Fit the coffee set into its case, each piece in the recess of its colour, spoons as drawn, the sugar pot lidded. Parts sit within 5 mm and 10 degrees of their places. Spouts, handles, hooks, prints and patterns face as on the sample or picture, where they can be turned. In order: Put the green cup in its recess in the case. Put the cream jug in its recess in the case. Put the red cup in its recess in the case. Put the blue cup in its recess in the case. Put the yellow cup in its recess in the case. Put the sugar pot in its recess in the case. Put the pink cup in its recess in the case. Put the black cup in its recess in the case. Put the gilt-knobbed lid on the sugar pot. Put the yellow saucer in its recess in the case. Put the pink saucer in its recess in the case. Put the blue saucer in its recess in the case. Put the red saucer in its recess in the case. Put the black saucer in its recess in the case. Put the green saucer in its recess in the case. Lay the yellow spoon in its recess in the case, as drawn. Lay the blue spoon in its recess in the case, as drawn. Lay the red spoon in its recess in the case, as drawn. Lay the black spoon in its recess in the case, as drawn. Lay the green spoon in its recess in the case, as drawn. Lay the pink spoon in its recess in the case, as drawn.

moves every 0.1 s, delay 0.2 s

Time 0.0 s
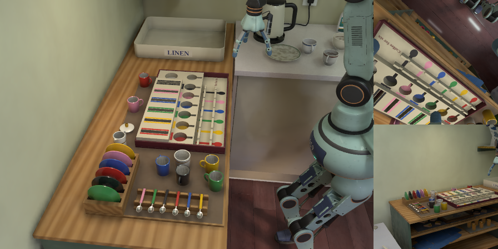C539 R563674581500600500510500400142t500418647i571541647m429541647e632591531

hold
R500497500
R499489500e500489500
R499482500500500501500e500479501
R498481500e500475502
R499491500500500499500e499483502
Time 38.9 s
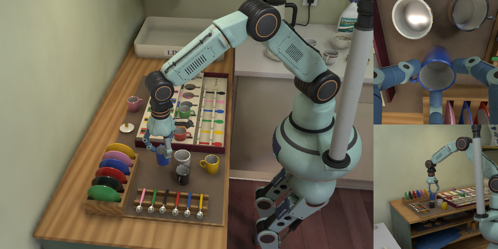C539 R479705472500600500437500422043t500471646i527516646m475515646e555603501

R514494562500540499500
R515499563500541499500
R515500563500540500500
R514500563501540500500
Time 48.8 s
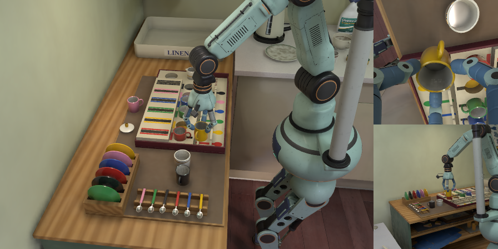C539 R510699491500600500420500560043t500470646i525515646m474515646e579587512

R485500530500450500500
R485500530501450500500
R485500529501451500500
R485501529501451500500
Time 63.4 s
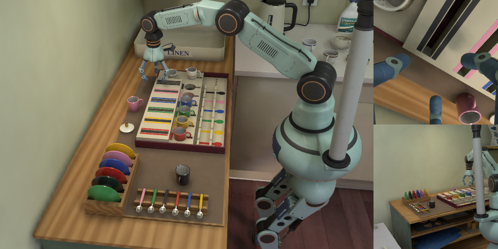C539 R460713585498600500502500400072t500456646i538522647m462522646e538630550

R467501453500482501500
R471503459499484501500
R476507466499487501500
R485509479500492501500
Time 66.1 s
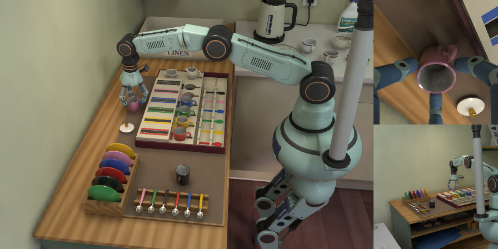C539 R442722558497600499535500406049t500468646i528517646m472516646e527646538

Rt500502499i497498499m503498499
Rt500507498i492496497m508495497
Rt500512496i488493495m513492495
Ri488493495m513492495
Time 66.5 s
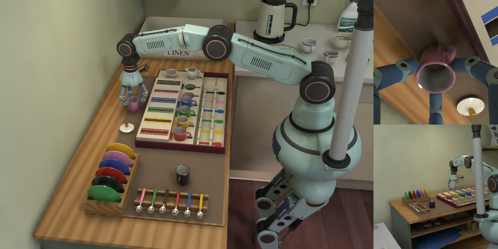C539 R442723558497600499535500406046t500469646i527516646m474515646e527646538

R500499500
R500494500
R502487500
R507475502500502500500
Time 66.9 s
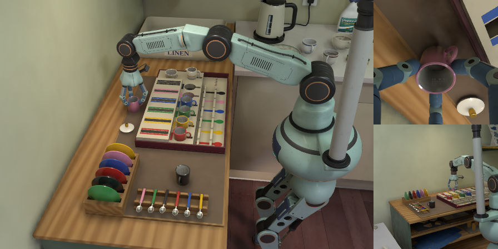C539 R442722558497600499535500406044t500470646i526516646m474515646e527646538

R515464504500503500500
R529461508500505500500
R543465511500508500500
R553478514500511500500
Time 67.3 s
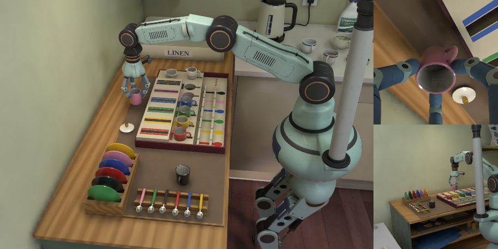C539 R448708560496600499531500405044t500470646i526516646m474515646e534631538

R558490515500512500500
R559498515500511499500
R559500515500511499500
R558500515500511499500
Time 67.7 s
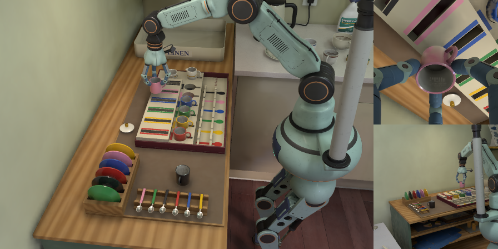C539 R472702566495600500515500401044t500470646i526516646m474515646e552607539

R555500514500511499500
R546502512500509498500
R533504508500506498500
R518514505500504499500
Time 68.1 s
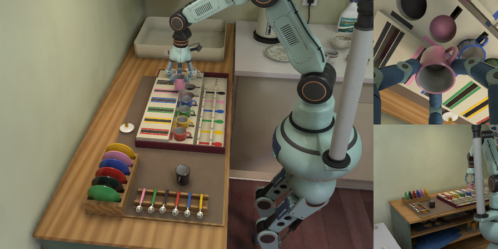C539 R496702572496600500499500400044t500470646i526516646m474515646e566596538

R507524502
R501523500
R499516500
R500507500
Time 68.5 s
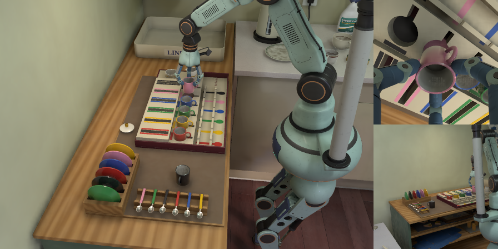C539 R500710573496600500495500400044t500470646i526516646m474515646e566597540

hold
R500500500
hold
hold
hold
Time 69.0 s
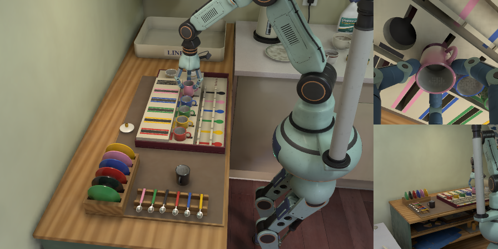C539 R500712574497600500495500400044t500470646i526516646m474515646e565598540

R500501500500499500500t500510497i489492496
R500503500500497500500
R500505500500497500500
R500506500
R500505500
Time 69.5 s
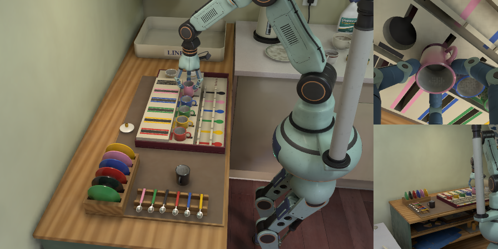C539 R500713574496600500498500400044t500470646i526515646m474515646e564598540

R500505500
R500505500
R500505500
R500505500
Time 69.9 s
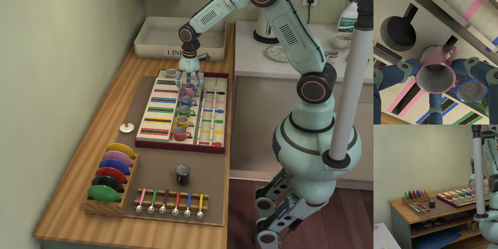C539 R500716574497600500499500400044t500470646i526515646m474515646e563599541

R500505500
R500505500
R500505500
R500505500
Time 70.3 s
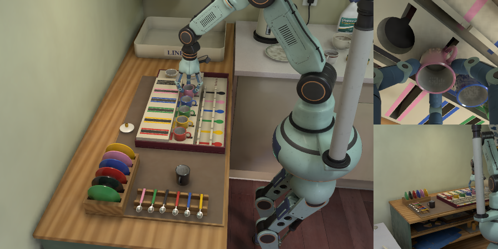C539 R500718574497600500499500400044t500470646i526515646m474515646e562600541

R499505500
R499504500
R500502500
hold
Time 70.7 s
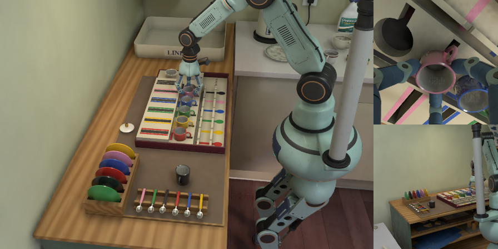C539 R500720574497600500499500400044t500470646i526515646m474515646e561601542

hold
R500501500t500508498i492494498m509494497
R500502500t500503499i497498499m503498499
R500501500t500499500i501500500m499501500
R500499500t500497500i503502500m497502500
R500493500t500495500i504502500m496502500
R500486499t500493500i506503500m494503500
R500477498500501500500t500495500
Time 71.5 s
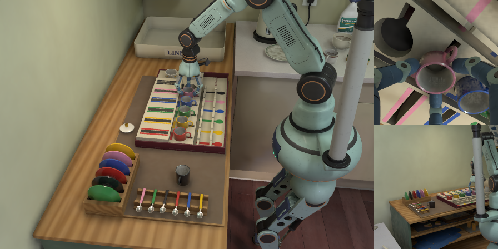C539 R500720574497600500499500400049t500467646i528516646m472516646e561600542

R500473495500502500500
R499481482500507500500
R499492467499514500500
R498498452499521499500
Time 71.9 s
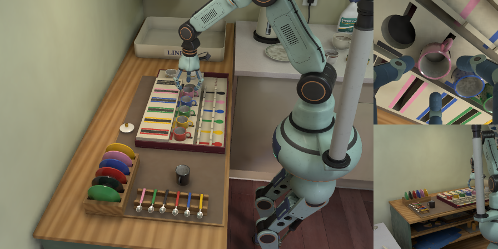C539 R500710572496600501496501400061t500461646i533519646m467519646e566596538

R497500442499525499500
R496500437499527500500
R497500436499528500500
R498500436498528500500
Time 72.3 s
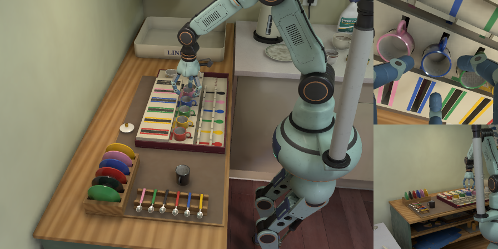C539 R499709553497600501469500405061t500461646i533519646m467519646e567594531

R497500435498528500500
R496500436499528499500
R496500434499528499500
R497500434498528500500
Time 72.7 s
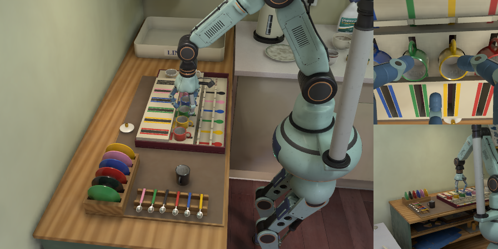C539 R498709522498600501429499429061t500461646i533519646m467519646e568592518

R497500435498528500500
R496500436498528500500
R496501435499529500500
R497501435499529499500
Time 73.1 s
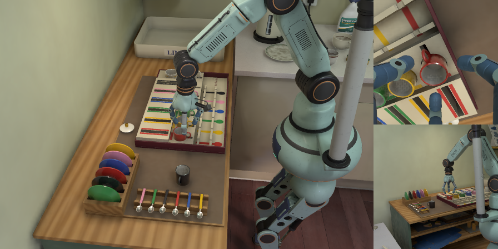C539 R497709493499600501406499465061t500461646i533519646m467519646e565595508

R497502438499527499500
R497508446499523500500
R497515457499519500500
R498517474499512500500
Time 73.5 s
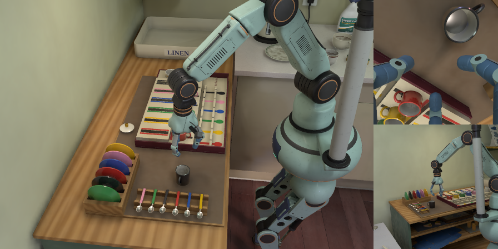C539 R496710466500600501400500505061t500461646i533519646m467519646e560600496

R499516489499505501500
R499509497
R500503500499500500500
hold
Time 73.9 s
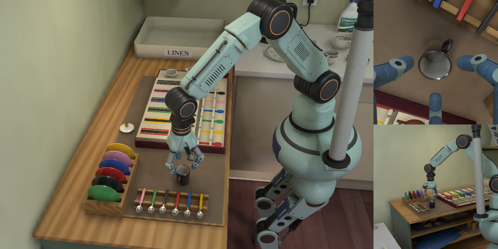C539 R495717456500600501402500520061t500461646i533519646m467519646e557604492

hold
R501506500500501500500t500504500i496498500m504498500
R502511500500502500500
R501512500500502500500t500504500m504498500
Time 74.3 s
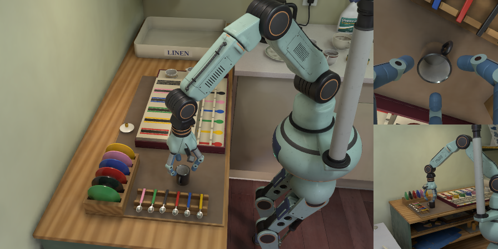C539 R495717456500600500402500520061t500461646i533519646m467519646e557604492

R500510500t500504500i497498500m504498500
Rt500504501i497498501
Rt500504501i497498501m504498501
R501500500t500505500i496498500m504498500
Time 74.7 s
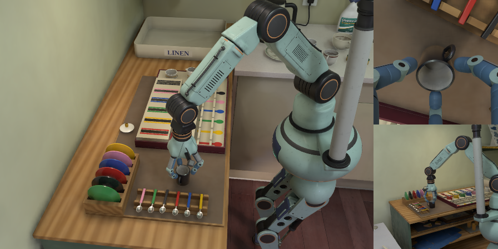C539 R496722456500600500403500522050t500467646i529517646m472516646e555606491

Rt500500499i495497500m499500500
Rt500504498i494497498m505497498
Rt500509497i490494496m511494496
R500497502t500513496i487492494m516492494
